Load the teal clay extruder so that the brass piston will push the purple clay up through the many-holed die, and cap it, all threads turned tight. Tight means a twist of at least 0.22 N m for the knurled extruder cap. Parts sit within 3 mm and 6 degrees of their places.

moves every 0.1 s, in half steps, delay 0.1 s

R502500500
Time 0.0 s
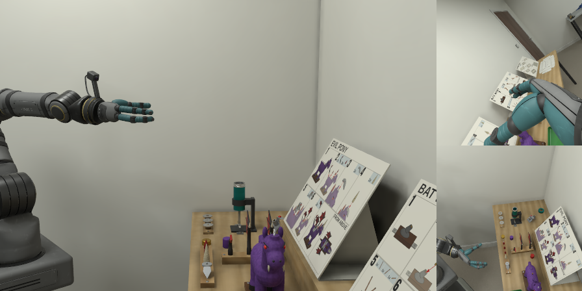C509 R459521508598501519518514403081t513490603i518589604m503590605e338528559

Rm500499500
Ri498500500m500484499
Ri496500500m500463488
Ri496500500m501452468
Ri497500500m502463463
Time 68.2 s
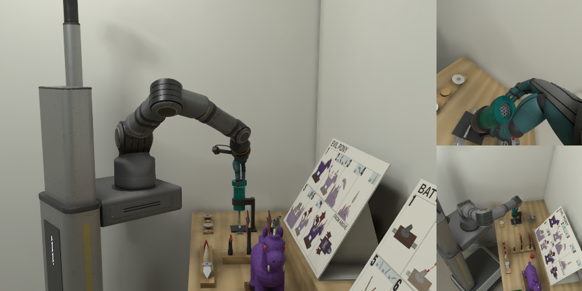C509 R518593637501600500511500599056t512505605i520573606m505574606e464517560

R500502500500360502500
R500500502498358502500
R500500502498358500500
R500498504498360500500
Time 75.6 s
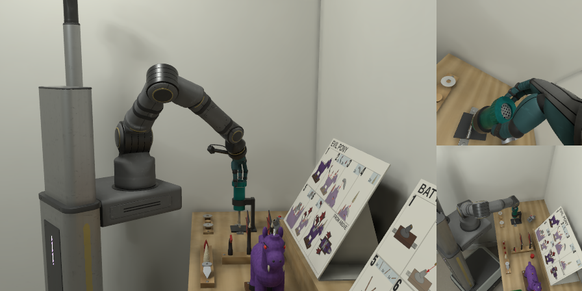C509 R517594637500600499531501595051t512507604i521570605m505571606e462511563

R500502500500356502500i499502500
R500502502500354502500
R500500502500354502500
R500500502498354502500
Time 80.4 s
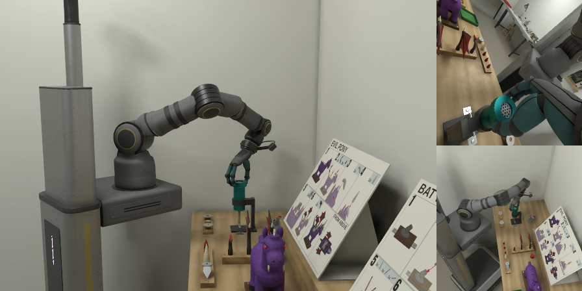C509 R518594637501600500413501452044t513511604i521568605m505567605e491522597

R500500500500638502500e484520415
R500500500500638500500e476538388
R500500500500640500500e464554369
R500500500500640500500e448552367
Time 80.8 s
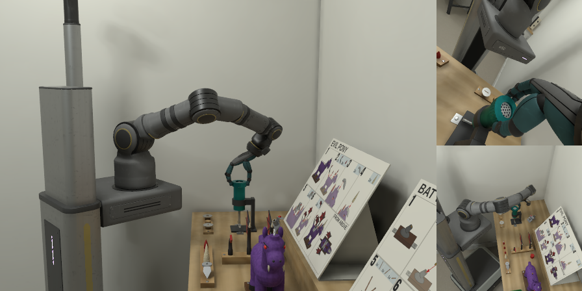C509 R518594637500600499404501528044t513511604i521568605m505567605e489524585

R502498500502640500500e431530379
R502498500502640500500e417498399
R502498502502642500500t507521496i497489498e409478416
R500498502502642498500t511521496m499488497
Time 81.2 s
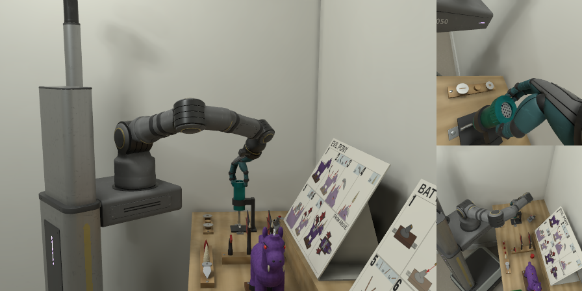C509 R518594637500600499453501588043t506512604i522567605m506568605e479530566

R498498500502634498500t515521497m500489498
R496498498502596498500
R494500499502554500500t516521496m499491498
Rt519520496i498488498m499492498
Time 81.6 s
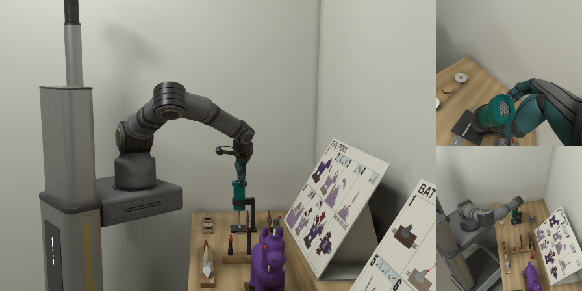C509 R519594637500600500518500598040t503514603i520567605m506565605e466519560

hold
R490500501500502500500
hold
Rt511509499i499493499m500496499
Rt500499500i500499500m500499500
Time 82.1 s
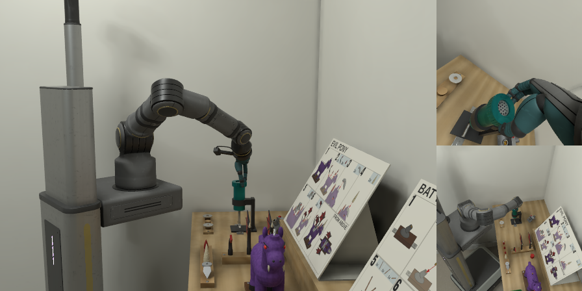C509 R519594637500600501524499597038t503515603i520568605m505565605e464517560

Ri500501500m500501500
Rt501498500i500502500m500502500
Rt502499500i500502500m500502500
Rt502498500i500503500m500502500
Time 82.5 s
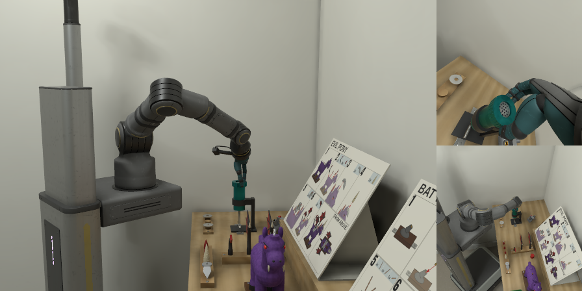C509 R518594637500600501524499597044t501512603i520570605m505568605e464517560

Rt506491501i500508500m500508500
Rt510489501i500507500m501509500
Rt509492501i500503500
Rt506498501i500499500m500502500
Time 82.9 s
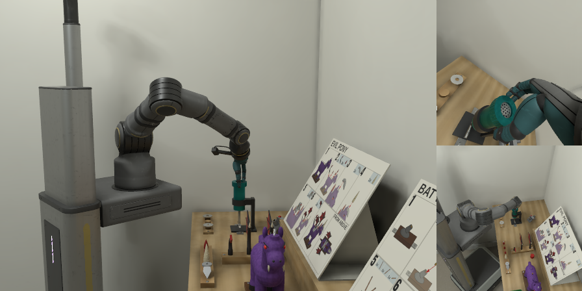C509 R518594637500600500524500597060t508503604i520577605m505575605e464516560

R500498502m500499500
hold
R500486500
R498466500500498500500
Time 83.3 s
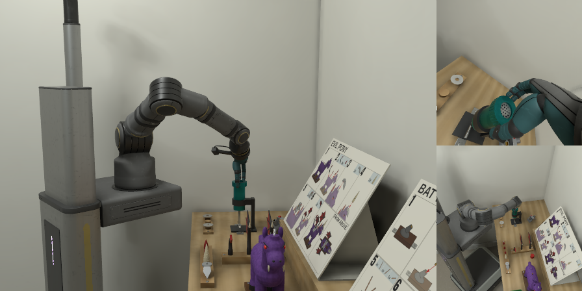C509 R518594637500600500524500597060t512503605i520575605m505576605e464516560

R496446498500490500500
R488436497500476500500e486512484
R481436494500464500500e495534474
R481444492500460500500e503542475
